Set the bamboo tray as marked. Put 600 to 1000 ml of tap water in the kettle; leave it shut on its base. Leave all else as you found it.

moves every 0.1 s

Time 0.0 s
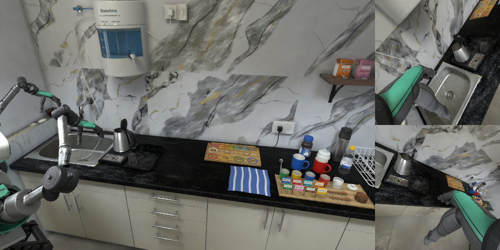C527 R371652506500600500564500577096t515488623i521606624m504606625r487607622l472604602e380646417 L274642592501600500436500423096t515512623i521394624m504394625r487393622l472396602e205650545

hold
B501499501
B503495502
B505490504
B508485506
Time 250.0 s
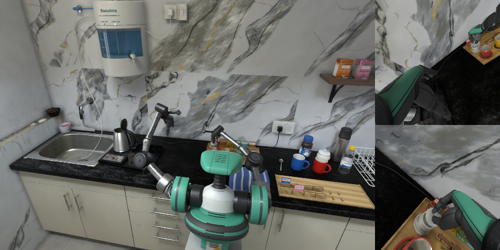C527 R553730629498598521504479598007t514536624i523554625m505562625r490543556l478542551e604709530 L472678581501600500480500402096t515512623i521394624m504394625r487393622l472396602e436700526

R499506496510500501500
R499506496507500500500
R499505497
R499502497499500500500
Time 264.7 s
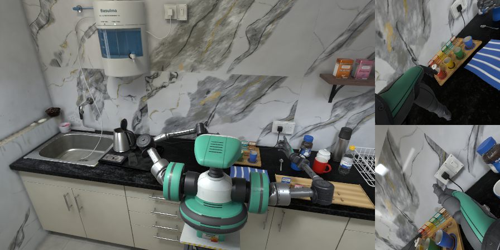C527 R653707578417497555555500583000t564595580i523581605m505584611r487579605l469569591e663695450 L536698557504600508456509411096t515512623i523394624m506394625r490460566l479461560e441674529

B500528500
B500533500
B499537500
B499541500
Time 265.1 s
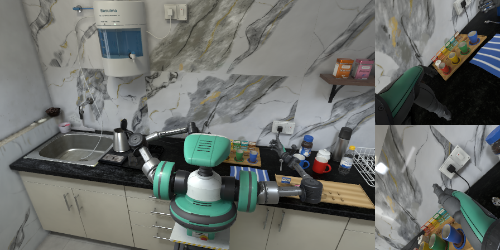C527 R640707580417497555555500583000t564595580i523581605m505584611r487579605l469569591e651695452 L523699560504600508456509411096t515512623i523394624m506394625r490460566l479461560e429674532

B500544500
B500548500
B500552500
B499555500
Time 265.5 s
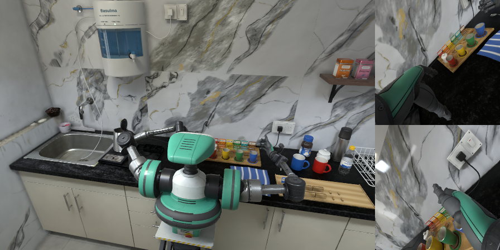C527 R621707584417497555555500583000t564595580i523581605m505584611r487579605l469569591e632695456 L504698564504600508456509411096t515512623i523394624m506394625r490460566l479461560e411674535

B500559500
B499561500
B500565500
B499567500
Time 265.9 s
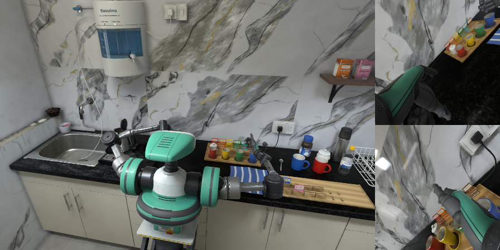C527 R596707589417497555555500583000t564595580i523581605m505584611r487579605l469569591e608695461 L479698569504600508456509411096t515512623i523394624m506394625r490460566l479461560e387674540

B500570500
B499571500
B500573500
B500574500
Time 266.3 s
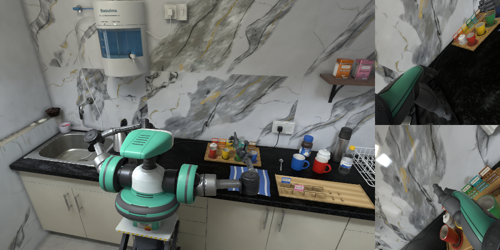C527 R568707595417497555555500583000t564595580i523581605m505584611r487579605l469569591e581695466 L451698574504600508456509411096t515512623i523394624m506394625r490460566l479461560e359674546

B500576499
B499577499
B499578500
B499578500
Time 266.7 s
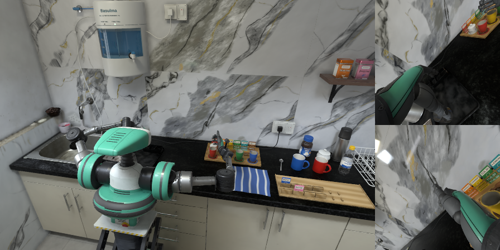C527 R538707601417497555555500583000t564595580i523581605m505584611r487579605l469569591e551695472 L421698581504600508456509411096t515512623i523394624m506394625r490460566l479461560e329674552

B500578500
L500500500 B500578500
B500578500
B499578500
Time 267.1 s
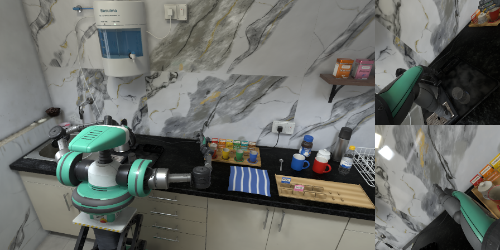C527 R508707607417497555555500583000t564595580i523581605m505584611r487579605l469569591e520695479 L391699587504600508455509411096t515512623i523394624m506394625r490460566l479461560e299674558

B499577500
B499575500
B499573500
B500572500
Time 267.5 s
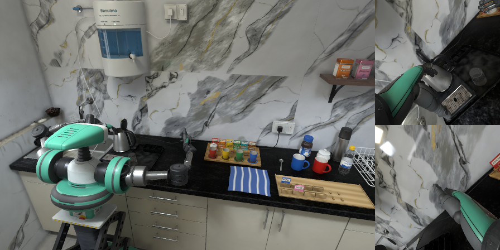C527 R478707613417497555555500583000t564595580i523581605m505584611r487579605l469569591e491695484 L361698593504600508455509411096t515512623i523394624m506394625r490460566l479461560e269674564

B500570500
B500568500
B499565500
B499562500
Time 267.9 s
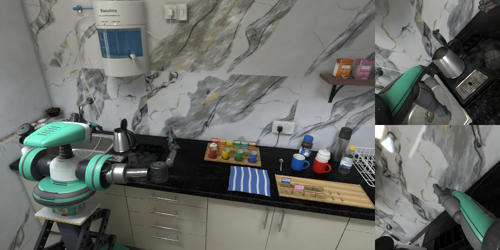C527 R452707618417497555555500583000t564595580i523581605m505584611r487579605l469569591e464695490 L334699598504600508455509411096t515512623i523394624m506394625r490460566l479461560e242674570

B499559500
B500556500
B500553500
B500550500
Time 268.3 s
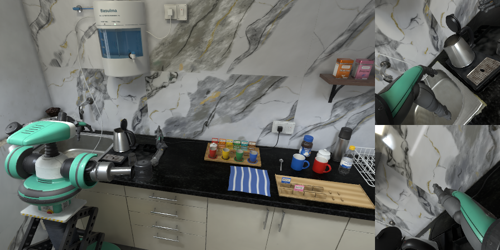C527 R430707623417497555555500583000t564595580i523581605m505584611r487579605l469569591e441695494 L313699603504600508455509411096t515512623i523394624m506394625r490460566l479461560e220674574

B500546500
B500542500
B500538500
B499534500
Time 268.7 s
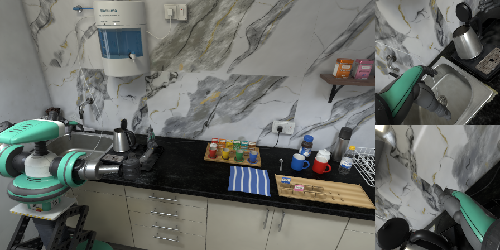C527 R414707626417497555555500583000t564595580i523581605m505584611r487579605l469569591e424695498 L297698606504600508455509411096t515512623i523394624m506394625r490460566l479461560e203674578

B500529500
B500525500
B500520500
B499516499
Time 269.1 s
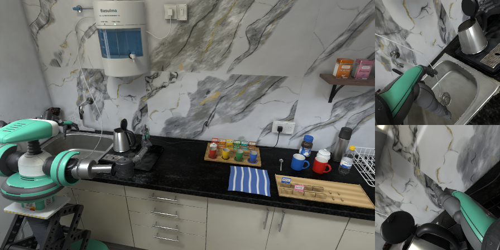C527 R404707628417497555555500583000t564595580i523581605m505584611r487579605l469569591e414695500 L287699608504600508455509411096t515512623i523394624m506394625r490460566l479461560e193674580

B500511500
B500507500
hold
hold
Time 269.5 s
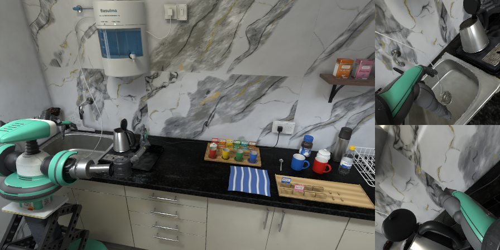C527 R402707628417497555555500583000t564595580i523581605m505584611r487579605l469569591e411695501 L285699608504600508455509411096t515512623i523394624m506394625r490460566l479461560e190674580

hold
hold
hold
R491504501500497500500
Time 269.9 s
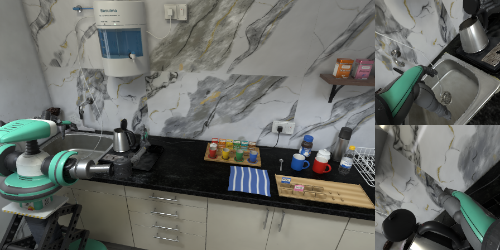C527 R402707628417497555555500583000t564595580i523581605m505584611r487579605l469569591e411695501 L285698608504600508455509411096t515512623i523394624m506394625r490460566l479461560e190674580

R483510502500495500500
R474515504500492500500
R469516504500492500500
R468512502500494500500
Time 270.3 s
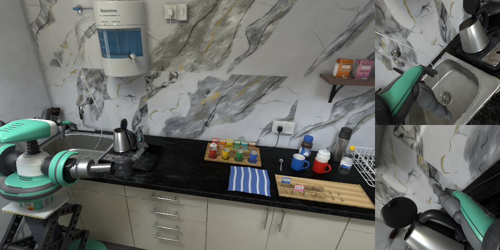C527 R392713629411497546546500589000t564595580i523581605m505584611r487579605l469569591e411696504 L285698608504600508455509411096t515512623i523394624m506394625r490460566l479461560e190674580

R471507498500497500500
R478502493
R485500490
R493500492
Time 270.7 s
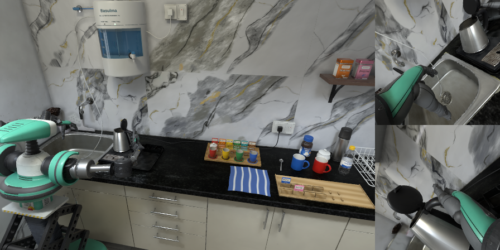C527 R383714627411497545545500589000t564595580i523581605m505584611r487579605l469569591e411697503 L285698608504600508455509411096t515512623i523394624m506394625r490460566l479461560e190674580

R497500497
hold
hold
Ri499487493m500486492r501486493l501489494 Lt500495501i500509501m500506500
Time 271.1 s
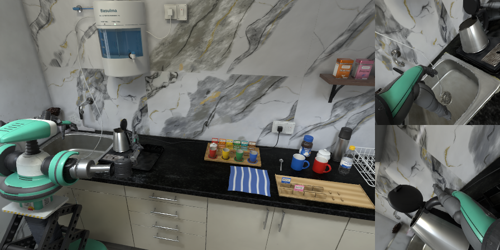C527 R383714627411497545545500589000t564595580i523580605m505583611r487578605l469568591e411697502 L285698608504600508455509411096t515512623i523395624m506394625r490460566l479461560e190674580

Lt500489501i500514501m500511500
Ri499488492m500486492r501487492l500496498 Lt500489501i501513500m500512500
Ri500490491m500488490r500490490l499505503 Lt500487500i501511500m500512500
Ri500491491m500490490r500491490 Lt500488500i500511500m500512500
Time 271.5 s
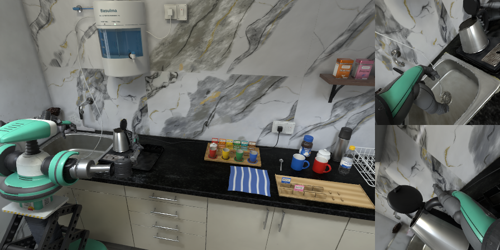C527 R383714627411497545545500589000t564595580i523562593m505563597r488559592l469563588e411697502 L285698608504600508455509411070t515497624i524413625m506410625r490460566l479461560e190674580

Ri500492490m500492489r500492489 Lt500488500i500506500m500512500
Ri500494490m500494489r500494489 Lt500495500i500505500m500505500
Ri500500501m500493488r500494489 Lt500496500m500504500
Rm500493488r500494489 Lt500497500l500500499
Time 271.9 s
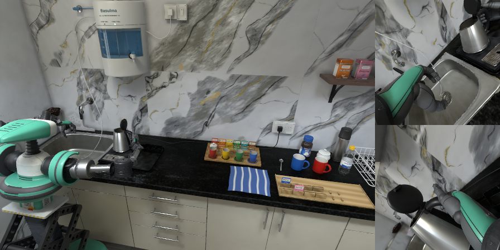C527 R383714627411497545545500589000t564595580i522557587m505554582r488551578l469565589e411697502 L285698608504600508455509411054t515488624i524419625m506419625r490460566l479461560e190674580

Rm500493488r500501503 Lt500489499i499506500m500506499r500500497l500500498
Ri500500499m500498497r500500501l501497498 Lt500499500i500501500m500501500r499500500l500500499
Rt499501500r500500499 Li500499500r500500501l500500501
Rt498501500i500498498m500500499r500500499l501497498 Ll500500501
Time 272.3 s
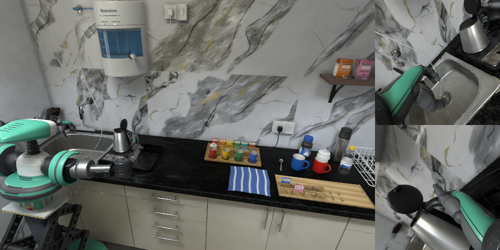C527 R383714627411497545545500589000t564596580i522558587m505550577r488550577l469562587e411697502 L285698608504600508455509411050t515485624i524421625m506420625r490460566l479461559e190674580

Rt496502499i500498497m500500498r500499498l500497498 Lm500499500
Ri500498496r500499498l500496497
Rt496502499i500498496m500500497
Rt495502499i500498496r500499497l500497497
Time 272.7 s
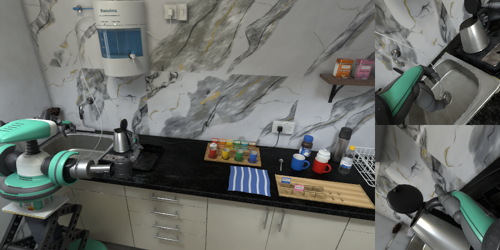C527 R383714627411497545545500589000t559598579i522555583m505550573r488549575l470558584e411697502 L285698608504600508455509411051t515486624i524420625m506420625r490460566l479461560e190674580

Rm500500497r500499497
Rt497501499i500498497m500500497r500499497
Rt498501499i500498497m500500497r500499497l501499499
Ri500498497m500500497r500500497 L498499504500498498500
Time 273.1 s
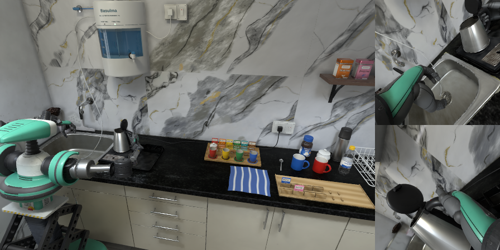C527 R383714627411497545545500589000t555600578i522553580m505549571r488548571l470556582e411697502 L285698608504600508455509411051t515486624i524420625m506420625r490460566l479461560e190674580

R500499501i500499497m500500497r500500497l500499499 L493498512501493494500
R500499502t499500500i500499497m500500497r500500497l500499499 L489497520502489490500
R499499503i500499497m500500497r500500497 L486496525503487487500
R499500503i500499497m500500497l500499499 L485496527503486486500
